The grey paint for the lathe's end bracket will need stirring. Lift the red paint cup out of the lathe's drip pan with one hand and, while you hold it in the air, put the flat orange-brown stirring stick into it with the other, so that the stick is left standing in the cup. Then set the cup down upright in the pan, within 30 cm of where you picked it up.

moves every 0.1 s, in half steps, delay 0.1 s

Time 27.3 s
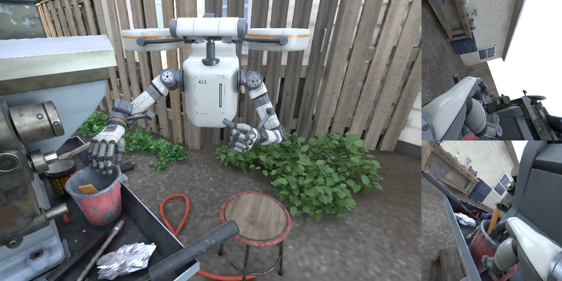C529 R429596386499586449498449414044t514517624i520576625m504576625r488576622l472579609e404600484 L512571396416450478474500597030t516484607i516422607m506456574r490460566l478461560e577623482

R515434519
R527434531
R543438544
R550452550
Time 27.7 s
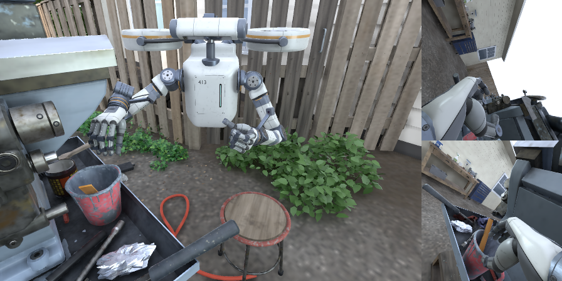C529 R433582391499586449498449414044t514517624i521576625m504576625r488577622l472579609e402595479 L512571396416450478474500597030t516484607i516422607m506456574r490460566l478461560e577623482

R545464543
R529476530502500500500
R516488515
hold
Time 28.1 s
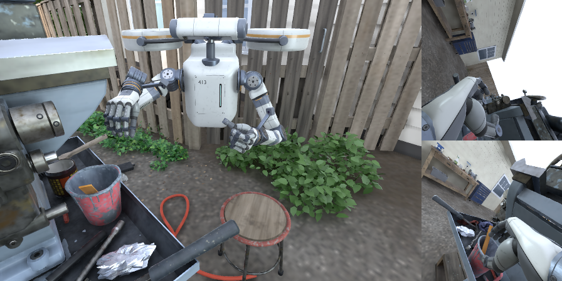C529 R441575399499586450498450414044t514517624i521576625m504576625r488577622l472579609e403592476 L512571396416450478474500597030t516484607i516422607m506456574r490460566l478461560e577623482

hold
hold
hold
hold
